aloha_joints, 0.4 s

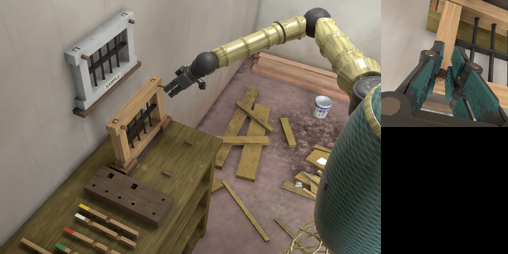R joints 80 80 87 115 48 58 -115, 736 -519 233, 61 -16 -78, 26 96 0, 13. Torso joints 783. Base. Camera 489 704 1214, 9 -72 -69, -98 -17 4
[1.391, 1.395, 1.527, 2.007, 0.835, 1.007, -2.014, 0.12, 0.783, 0.000, 0.000, 0.000]

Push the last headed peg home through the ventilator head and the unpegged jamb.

[1.396, 1.361, 1.519, 1.945, 0.846, 0.988, -2.035, 0.00, 0.783, 0.000, 0.000, 0.000]
